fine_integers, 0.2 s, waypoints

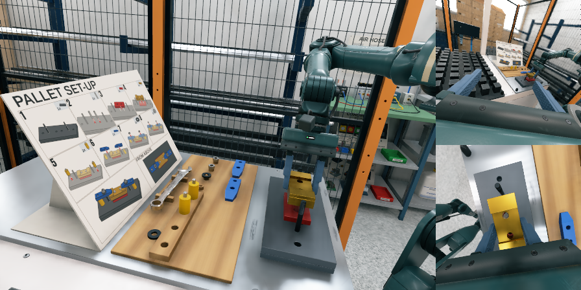R 326 -295 87, 21 23 -95, 76 -65 1, 50. L 439 278 287, 31 -95 -7, -95 -31 3, 110. Base. Camera 751 78 376, -46 -81 -37, -88 46 8
32598,-29475,8739,-27155,-12437,-4404,4990,43899,27764,28667,15084,-10613,13777,11000,0,0,0

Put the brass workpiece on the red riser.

32458,-29443,8538,-27136,-12435,-4443,4066,43859,27806,28669,15078,-10611,13783,11000,1,0,0
